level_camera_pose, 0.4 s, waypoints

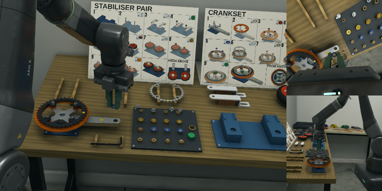R -57 642 866, 1 100 0, 91 -1 -40, 17. Base. Camera 737, 3 57 82, 100 -5 0
R486660466501600500591499460017 B500500500

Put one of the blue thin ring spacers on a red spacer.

R449659473500600500599500488012
